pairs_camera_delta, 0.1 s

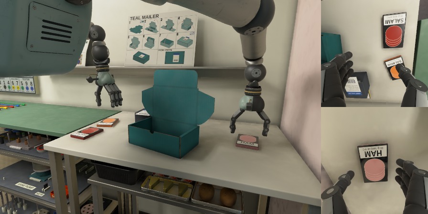R 364 95 779, 0 98 22, -89 -10 44, 100, tips 0 -59 145, 23 59 146, 0 59 146, -23 59 147. L -252 -19 897, 9 98 16, -83 -1 56, 103, tips 0 61 145, 23 -60 147, 0 -60 147, -23 -60 147. Base. Camera 315, 0 -98 -21

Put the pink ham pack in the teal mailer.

R: position x=+2 y=+17 z=+4 rotation rx=+0.0 ry=+0.5 rz=+0.2 grip=-3 thumb thumb_x=+0 thumb_y=+1 thumb_z=+0 index index_x=+0 index_y=-1 index_z=+0 middle middle_x=+0 middle_y=-2 middle_z=+0 ring ring_x=+0 ring_y=-2 ring_z=+0 | L: position x=+0 y=+0 z=+0 grip=+1 thumb thumb_x=+0 thumb_y=+1 thumb_z=+0 index index_x=+0 index_y=+0 index_z=+0 middle middle_x=+0 middle_y=+0 middle_z=+0 ring ring_x=+0 ring_y=+0 ring_z=+0 | base forward=+0 left=+0 turn_left=+0.0
